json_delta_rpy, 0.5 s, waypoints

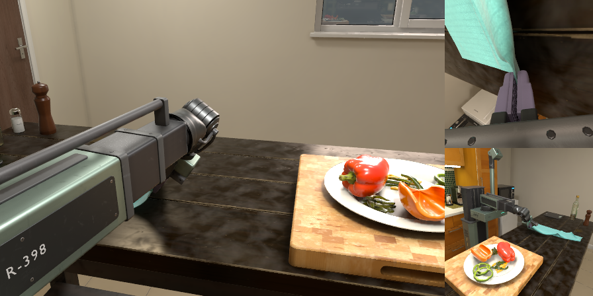R 585 6 64, 0 55 -83, 0 -83 -55, 3. Base. Camera -111 -317 453, 90 22 -38, 24 -97 -1

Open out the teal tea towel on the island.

{"arm": {"position": {"x": 0.5, "y": -24.3, "z": -26.2}, "rotation": {"roll": -21.8, "pitch": -0.2, "yaw": 0.1}, "grip": 0.04}}
